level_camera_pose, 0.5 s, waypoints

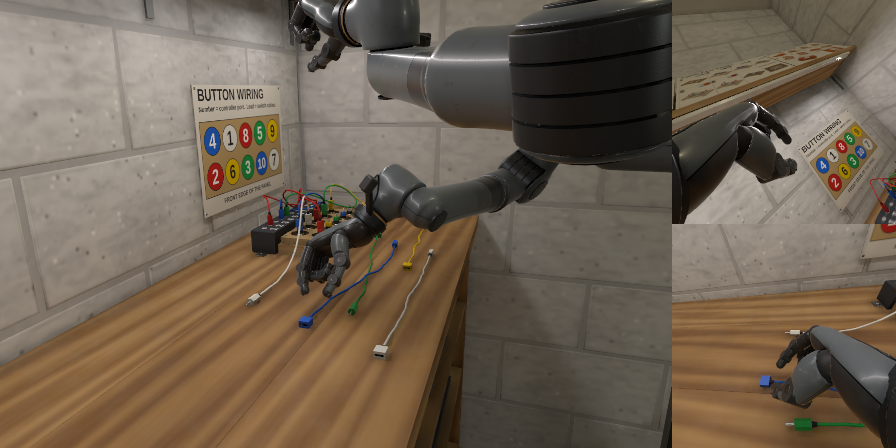R -38 316 741, -23 75 -62, -84 16 51, 12, tips 17 26 123, 25 66 125, 6 44 75, -13 40 67. L -40 -63 818, -45 58 68, 32 82 -48, 12, tips 16 -27 124, 25 -66 125, 6 -44 75, -13 -40 67. Base. Camera 1226, -1 27 96, 100 2 0
R491579435477575438416516551012t500500500i500500500m500500500r500500500 L490484454455558568532582452012t500500500i500500500m500500500r500500500 B500500500

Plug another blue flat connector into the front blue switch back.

R487587429480575437412516546012t499500500m500500501r500500501 Lm500500501
